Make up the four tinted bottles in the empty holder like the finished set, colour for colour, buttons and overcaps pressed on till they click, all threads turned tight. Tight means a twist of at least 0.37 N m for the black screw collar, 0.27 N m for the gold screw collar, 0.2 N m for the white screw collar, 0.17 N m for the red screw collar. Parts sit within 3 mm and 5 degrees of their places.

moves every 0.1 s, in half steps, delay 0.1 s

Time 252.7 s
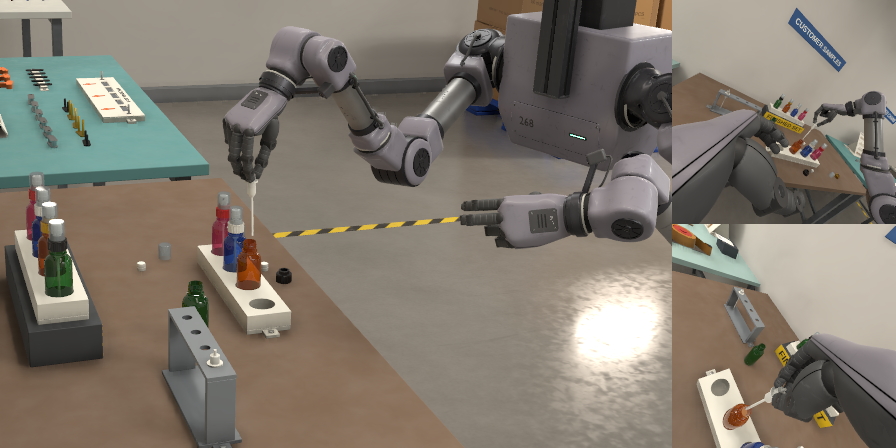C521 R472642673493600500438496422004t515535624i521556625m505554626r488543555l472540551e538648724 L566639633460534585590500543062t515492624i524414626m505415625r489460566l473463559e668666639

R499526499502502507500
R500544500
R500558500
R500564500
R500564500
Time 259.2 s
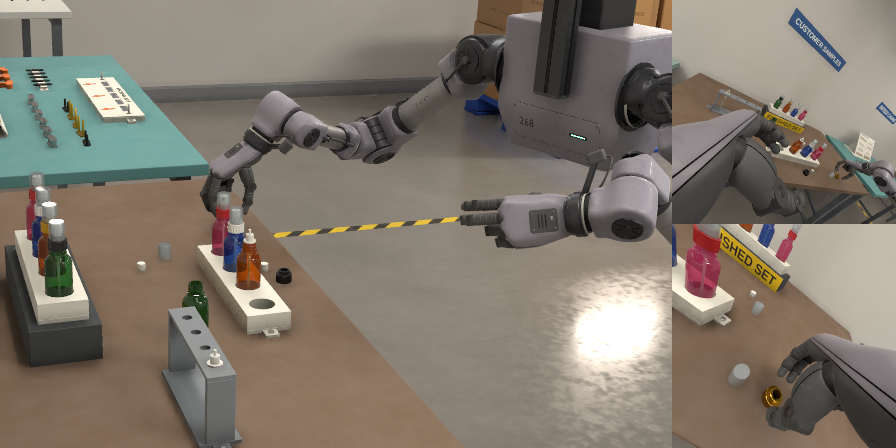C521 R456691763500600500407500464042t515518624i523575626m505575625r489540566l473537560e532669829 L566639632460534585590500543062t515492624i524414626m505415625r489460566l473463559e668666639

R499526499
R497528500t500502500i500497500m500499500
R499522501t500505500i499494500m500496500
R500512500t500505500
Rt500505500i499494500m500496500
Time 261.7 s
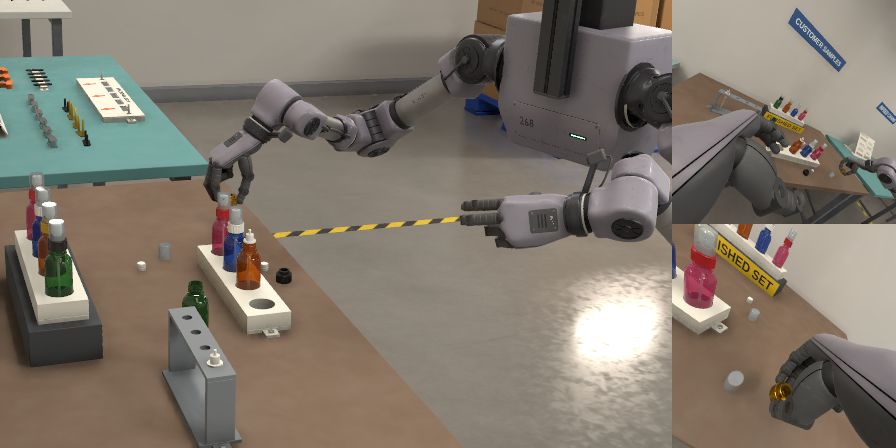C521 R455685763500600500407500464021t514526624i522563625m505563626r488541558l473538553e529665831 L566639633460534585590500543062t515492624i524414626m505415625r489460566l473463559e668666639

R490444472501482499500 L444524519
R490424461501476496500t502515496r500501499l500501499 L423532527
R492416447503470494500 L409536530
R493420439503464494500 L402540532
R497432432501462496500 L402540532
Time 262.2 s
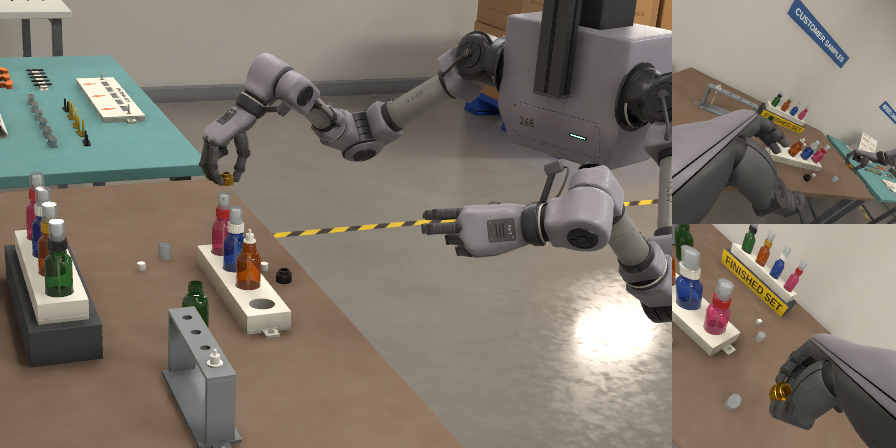C521 R454669755503600502415503447021t515526624i522563625m505563626r488542556l472540551e520665816 L549646638460534585590500543062t515492624i524414626m505415625r489460566l473463559e644677650

R500446432501464496500 L405540532
R503460432501464496500 L406540533
R504468430501464496500 L408540532
R507476428500462497500 L404540533
R507486428498462496500 L402540532
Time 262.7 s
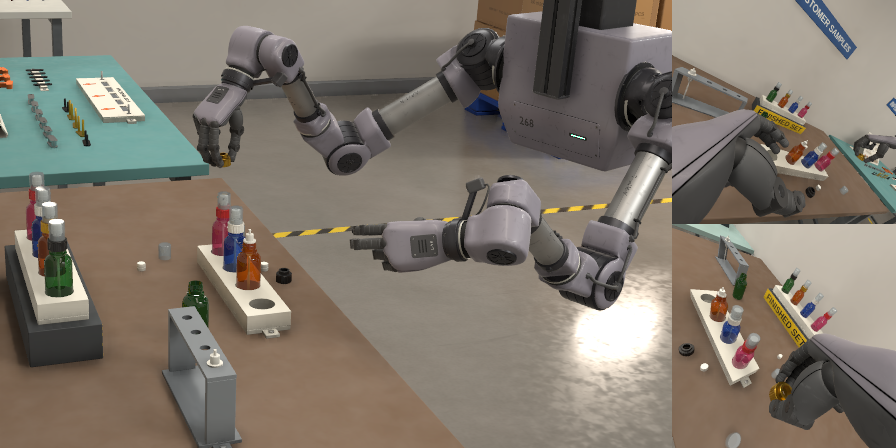C521 R454655736506600505439507421021t515527624i522563625m505563626r488542556l472540551e512662786 L523657647460534585591500542062t515492624i524414626m505415625r489460566l473463559e616679668

R509494429497464497500 L406540530
R511496429499462499500 L406542530
R514498429499462499500t501514496r500501500 L405540529
R514500429496464499500 L406538528
R516500430496464499500 L408540529
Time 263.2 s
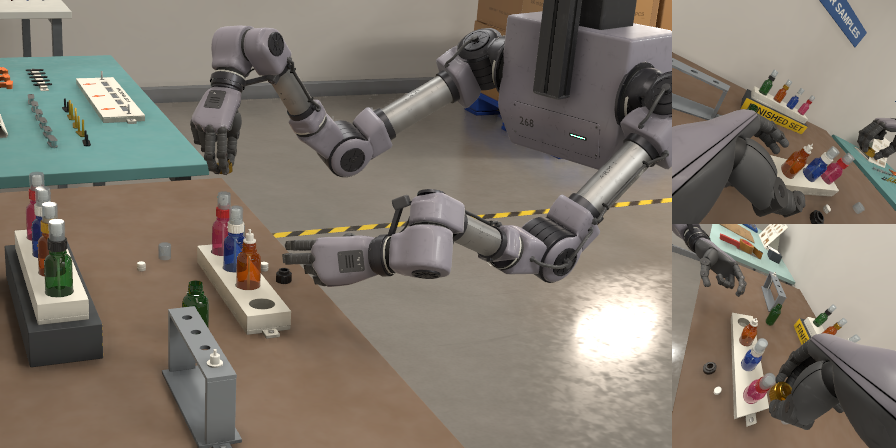C521 R458653714506600506475507403021t515526624i522563625m505563626r488543556l472540551e512655761 L494669657461534586591500542062t515492624i524414626m505415625r489460566l473463559e595667677

R517500431497464500500t501515496m500491496 L415540530
R520502431496464502500t501518495i499493498m500490495 L433534531
R520502431496464502500t501515496i500494498m500491496 L450530533
R523504431496462502500t501518495i499493498m500490496 L465528535
R524506433496462502500t502520494i499492497m500489495 L477522533
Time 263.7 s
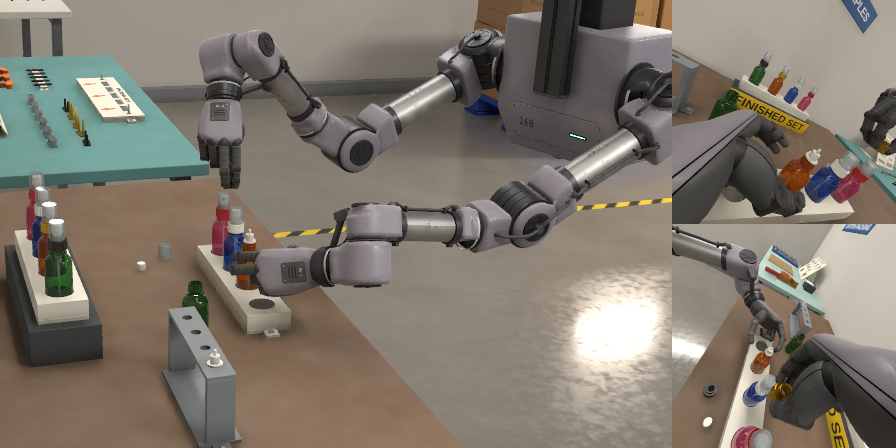C521 R462653697505600504506504400021t515527624i522563625m505563625r488543556l472540551e514648750 L476678666461534585591500542062t515492624i524414626m505415625r489460566l473463559e586654677

R526512434494464503500t502521494i499491497 L487516523
R526516437494464503500 L492510514
R525518441496466504500 L497504506
R525516447496468504500
R520516461496476502500
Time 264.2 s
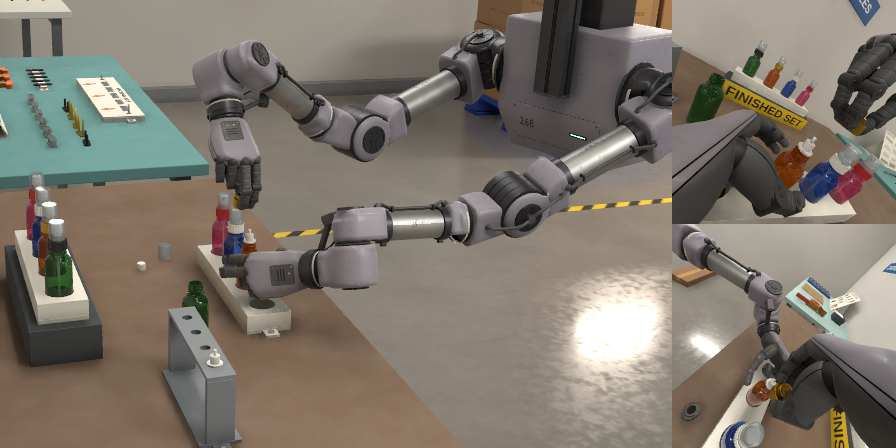C521 R469656679501600501540501408021t515527624i522562624m505563625r488543556l472540551e518640738 L472681672460534585590500543062t515492624i524414626m505415625r489460566l473463559e584652679

R513512474497484500500
R505504488499492501500
R501500496t501514497i500495499m500492497
hold
hold
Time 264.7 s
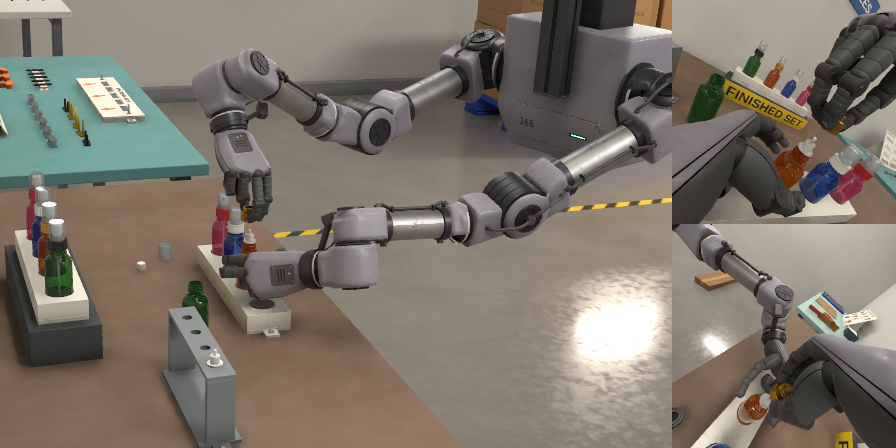C521 R472659673500600500552500415021t515526624i522562625m505563625r488543556l472540551e520636734 L472682672460534585590500543062t515492624i524414626m505415625r489460566l473463559e584652679

Rt501515496
hold
hold
R500510500 Lt500498501i500503500m500502500
R500520500 L501500501t501490500i500504500m500504499r500500499
R501530501 Lt500498500i500501500m500501500r500501500
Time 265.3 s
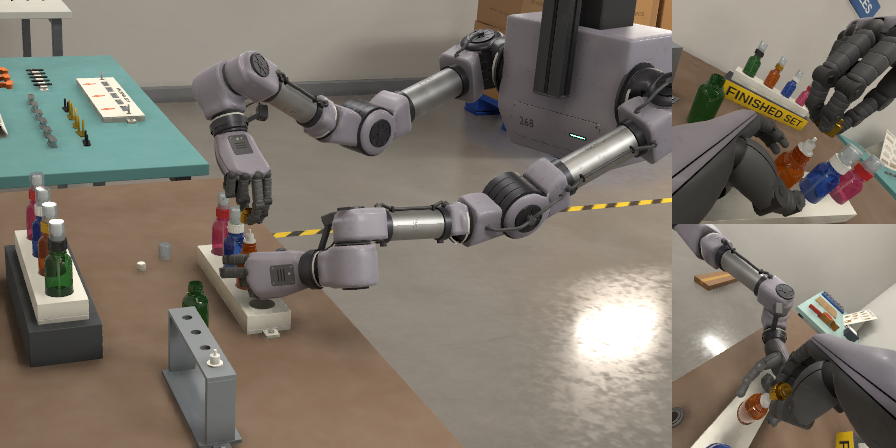C521 R472660673500600500552500415021t515527624i522563625m505563625r488543556l472540551e520636734 L472681671460534585590500543060t515490624i524416626m505416625r489460566l473463559e584652679

R503536500 Lt500495500i500503500m500503500r500501500
R501536499 L500500500t500504500i500500499m500500501
R500530500501500499500 Lt500503500i500500499
R500520500 Li500499500m500499500r500499500
R500516500
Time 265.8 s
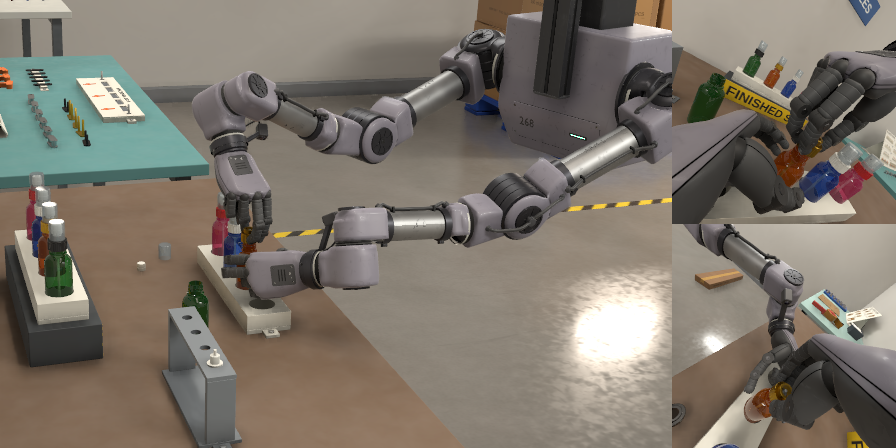C521 R472669673500600500552500415021t515527624i522563625m505563625r488543556l472540551e521640735 L472682672460534585590500543056t515489624i524418625m505418626r489461566l473463559e584653680

hold
hold
Rt501515496i500493498m500491496 Lt500498500i500502500m500502500
R500502500t501514496i500494498 Lt500494500i500505500m500505500
Lm500505500
Rm500492497 Lt500495500i500505500m500505500
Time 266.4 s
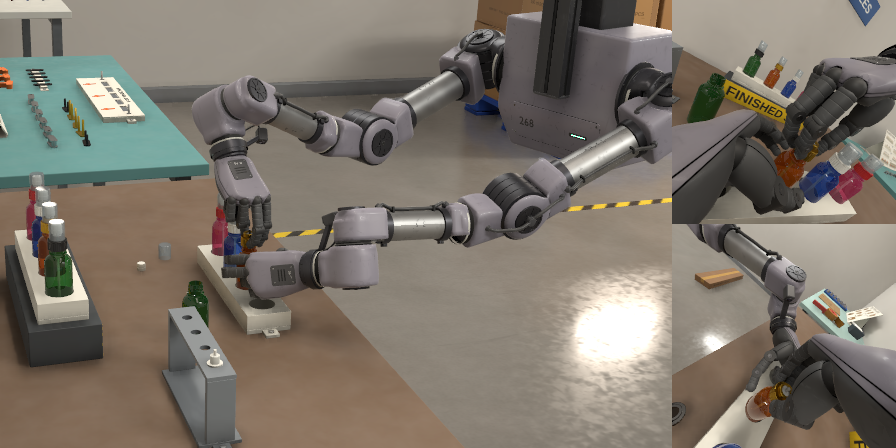C521 R472670673500600500552500414021t515526624i522562625m505563625r488543556l472540551e521641735 L472682672460534585590500543053t515487624i524420625m505419625r489460566l473463559e584653680

Lt500496500i500505500m500505500
Lt500496500i500505500m500505500
Lt500496500i500505500m500505500
Lt500496500i500505500m500505500
Lt500492499m500505499
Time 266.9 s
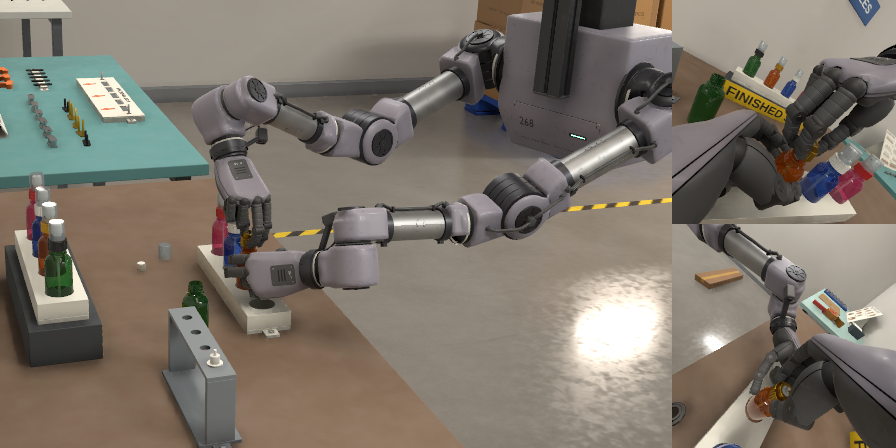C521 R472670673500600500552500415021t515526624i522562625m505563625r488543556l472540551e521641735 L472682672460534585590500543038t515481624i523428625m505427626r489460566l473463559e584653680

Rt501516496 Lt502470491i499514496m500514494r500500498l500500498
Rt502518495i500493498m500490496 Lt505453479i498524492m500523489r500500497
Rt501514497i500494499m500492497 Lt507449474i498527490m500526488r500500497l500500497
Lt507448473i498528490m500527488r500500497
Ri500494498 Li498529490m500528488r500500497l500500498
Rt502517495i500493497m500491496 Lr500500497l500500498
Rt502519494i499492497m500490495 Lt508449473r500500497l500500498
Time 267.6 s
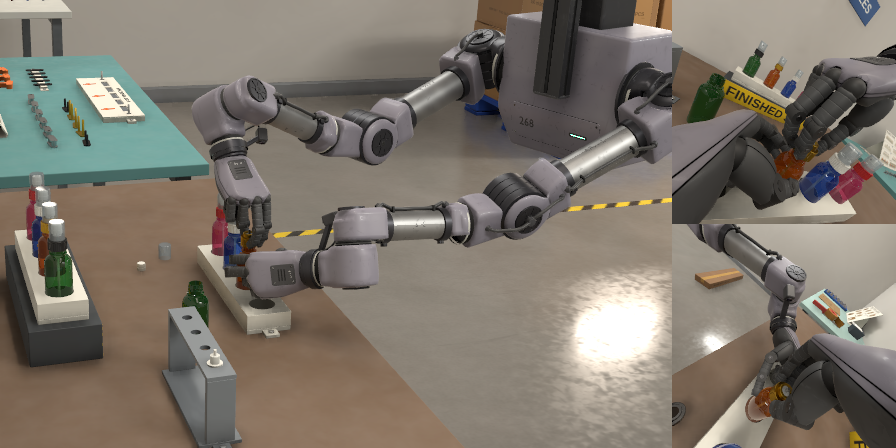C521 R472670673500600500552500415021t514526624i522562625m505563625r488543556l472540551e521641735 L472681672460534585590500543032t514476624i523430625m505429625r489460561l473463556e584653680

Rt502515496i500495498m500492496
R500502500500506500500t502518495i499493498m500490496 Lt509449472i498528489r500499497l500499498
R501500499500542500500t503530489i499486495m500484493r500499501l500500501
R500500497500580500500t505540482i498481493m500479490
R503500497500598500500t506544478i498478491m500476488 Lr500499499l500499499
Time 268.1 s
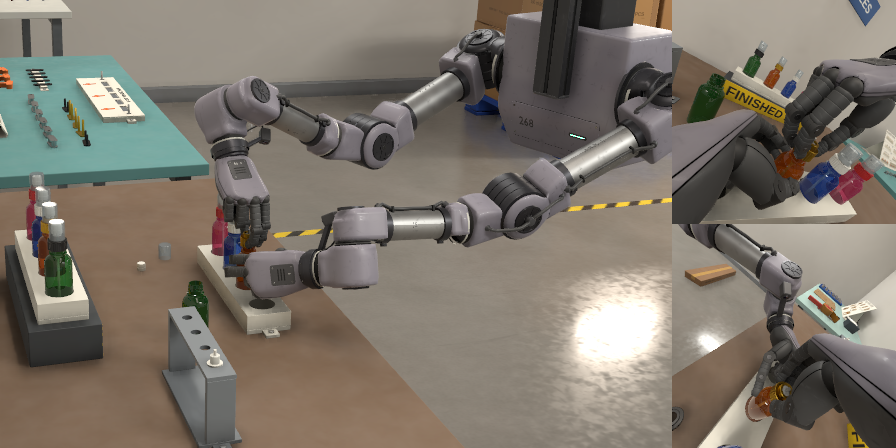C521 R472670673500600500540500408021t514527624i522562625m505563625r488543556l472540551e523646736 L472681671460534585590500543032t515477624i523430625m505429625r488459557l473462553e584653679

R500500497500606500500t508548474i498477490m500474486r500500499
R498500496499608501500t509549471i498476488m500473484l500500499
R496500496500608503500r500501499 Lr500499500l500499499
R496500499501608501500m500472484
R496500499501608501500i498476489
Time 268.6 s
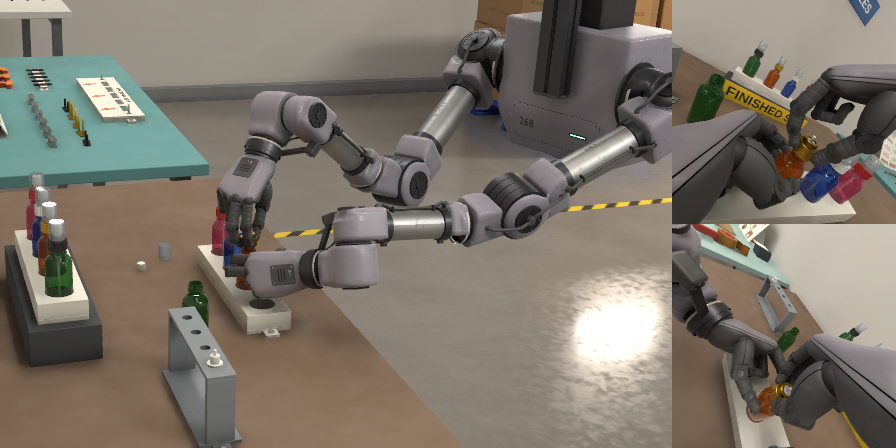C521 R472670672501600500446500416018t513529624i522561624m505564625r488543556l472540551e541662732 L472681672460534585590500543032t515476624i523429625m505429625r488458556l472461552e584653679

R496500499501610501500
R496500499501610501500
R497500500501606501500
R496500502503608500500t507543478i498479490m500476487
R496500502501600501500t503520494i499491497m500489496
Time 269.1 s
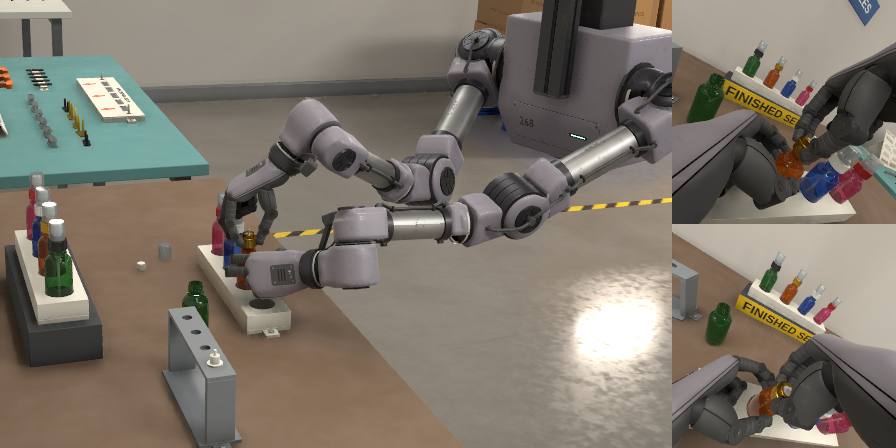C521 R471671672501600499400501502018t514529624i522561624m505564625r488543556l472540551e550656722 L472681672460534585590500543032t515476624i523430625m505429625r488457556l472460551e584653680

R497500500501590501500t500499500i500501500m500499500
R499500501500572500500m500501500
R500500503500540500500
R500500503500514500500t501501500i500501500m500501500
Rt501500500i500502500m500502500
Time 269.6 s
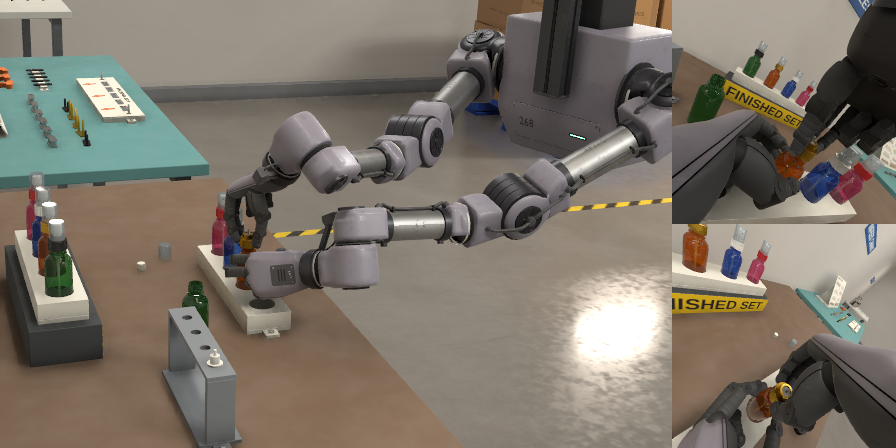C521 R470670672500600500426500568024t513525624i522563625m505565626r488543556l472540551e542636716 L472681671460534585590500543032t515476624i523430625m505429625r488457556l472460551e584653680

Rt501496499i501506500m500506499r500499502l500499502
Rt502494499i501509500m500507499r500498506l500499504
R500502500500488500500t501496500i501507500m500505500r500497507l500499504
R501502499500456500500t501499501r500498506l500499505
R504502498500430500500r500499504l500499504
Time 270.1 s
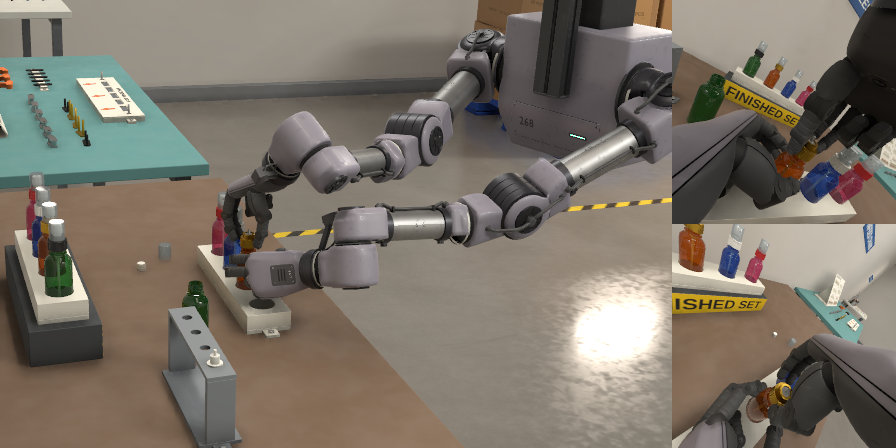C521 R470670672500600500425500566037t515520623i523572625m505572625r489541561l473539554e542637716 L472681672460534585590500543032t515476624i523430625m505429625r488457556l472460551e584653680

R504502501500414500500r500500503l500499504
R503500500500400500500t500501500
R503500500500392500500
R503500503500392500500
R501500501500392500500
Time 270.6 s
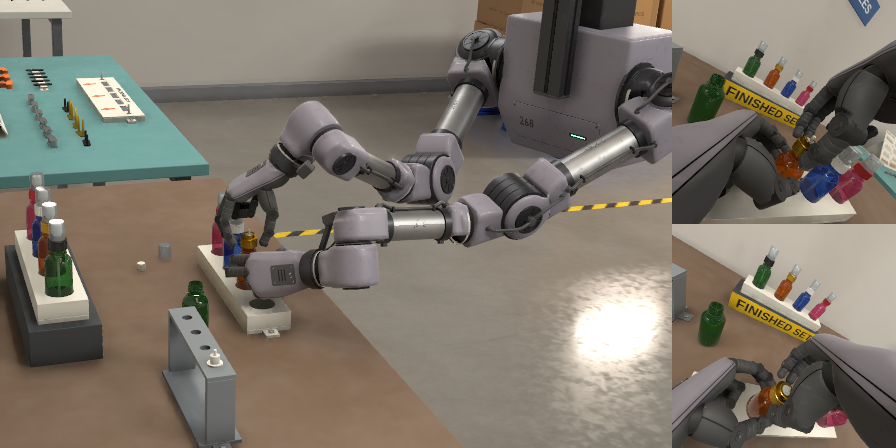C521 R471671672501600500401501489037t515521624i523572625m505573625r489540566l473538559e550658723 L472681672460534585590500543032t515476624i523430625m505429625r488457556l472460551e584653680

R501498501500392500500
R501498501500390500500
R500498503499390499500
R499498501499392499500
R499498501499392499500i500501501
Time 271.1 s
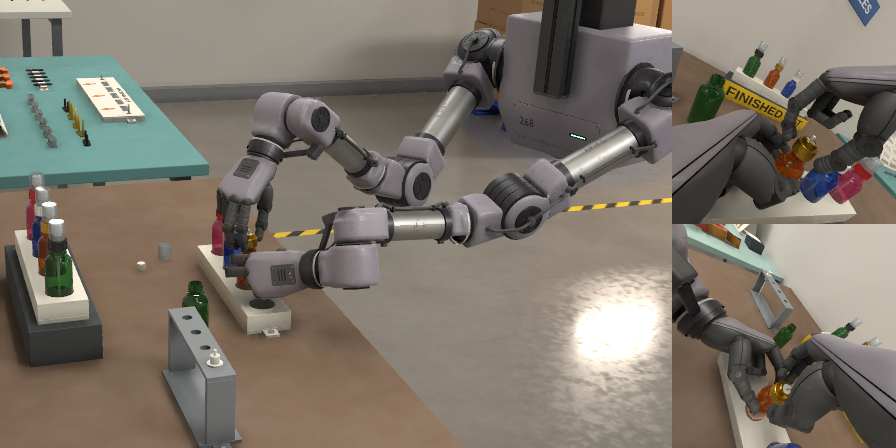C521 R472671673499600501467500405037t515521624i523572625m505573625r489540566l473538559e534660735 L472681672460534585590500543032t515476624i523430625m505429625r488457556l472460551e584653680

R500498503500394497500t500504500i500498501m500496500
R499498504500398497500t500505500i500496500m500495500
R500498503500418497500i499494500m500495500
R500498503499458499500t500504500i499494500m500495500
R501500501t500504500i500495500m500495500
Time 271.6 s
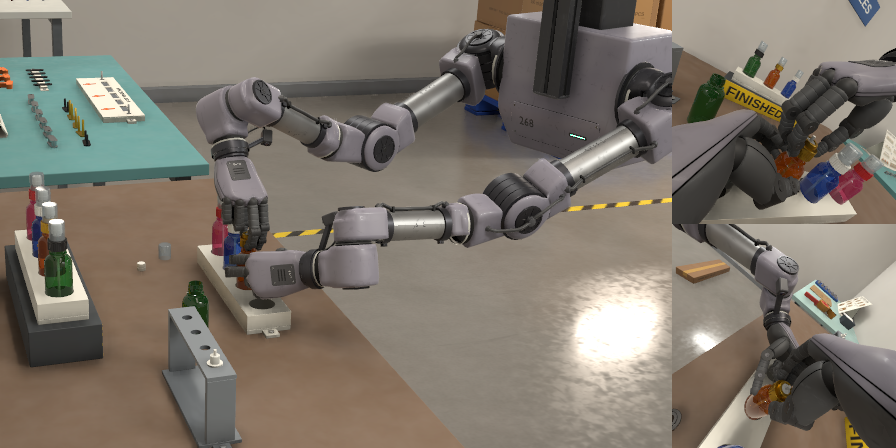C521 R471671673500600500548500412029t515525624i522569625m505568625r489540566l473538559e521642735 L472681672460534585590500543032t515476624i523430625m505429625r488457556l472460551e584653680

Rt500504500i499494500m500495500
R500500500501520499500t500507499i500495499m500497499
R499500499501558499500t503529489i499486495m500488494r500500498l500500498
R500502500501588501500t506546476i498477490m500478488r500500497
R503502500501602501500t508551469i498473487m500475485l500500497
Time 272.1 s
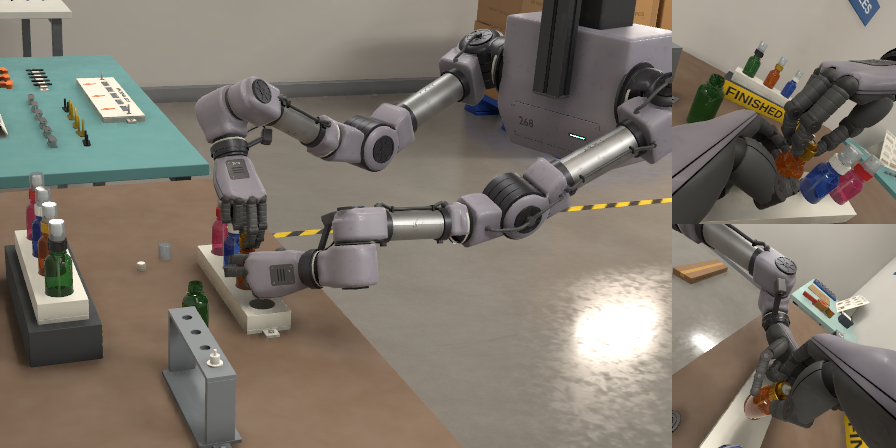C521 R471670673500600500534500406022t514527624i522564626m505564625r489540565l473538559e523647736 L472681672460534585590500543032t516476624i523429625m505429625r488457556l472460551e584653679

R500502500500606500500i498472487m500473485r500500497
R499502499499608501500t508549470r500500497l500500498
R497502500500608500500m500472485l500500498
R500502500501610501500r500501497l500500498
R500502500501608501500
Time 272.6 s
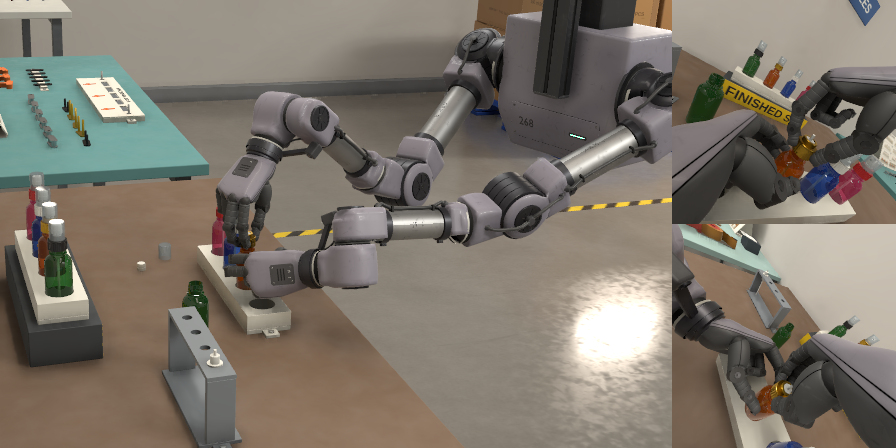C521 R471671673501600499439500421019t514530624i522563625m505565625r489540560l473538555e542663732 L472681672460534585590500543032t516476624i523429625m505429625r488457556l472460551e584653679

R500502500501608501500t509549470r500501497l500501498
R499502499503608500500
R499500499503608500500
R499500501501606501500t506535484i498481493m500480491r500501499l500500499
R501500501501598501500t501509498i500495499m500495499r500500501l500500501
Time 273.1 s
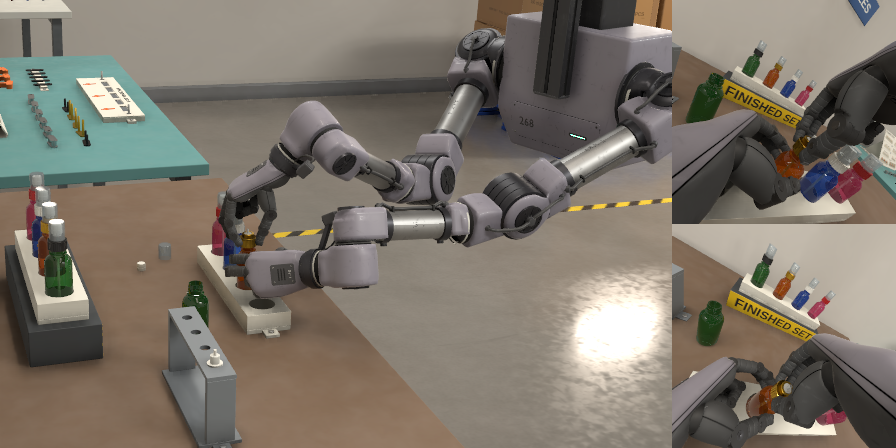C521 R471671673501600500401501511019t514530624i522563625m505565625r488541557l473539553e550655721 L472681672460534585590500543032t516476624i523429625m505429625r488457556l472460551e584653680

R501500501500590500500t500499500i500501500m500501500
R500500503500560500500 L500500497500500500500
Ri500500499
R501502501500504500500t500501500m500501500
Rt500498499i500503500m500504500 Lt506450473i498529489m500527488
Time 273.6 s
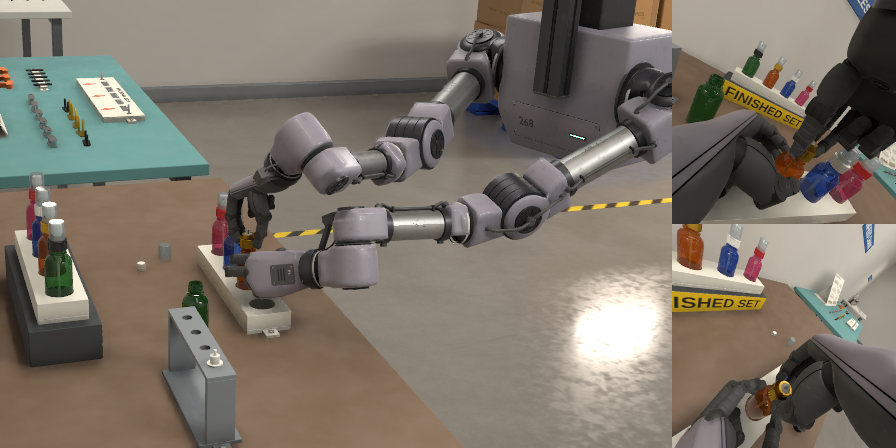C521 R471671673500600500427500568024t514527624i522566625m505567626r488541558l473539554e543637716 L472681672460534585591500542032t515476624i523429625m505429625r488457556l472460551e584653679

Rt500494499i501507500m500507500r500499503l500499502
Rt501492499i501509500r500499505l500499504
Rt501495500i500505500m500503500r500499506l500499504
R500500500t501499501i500501500m500500499r500500505l500500503
R500500500500498500500i500498500m500499500r500500503l500500502
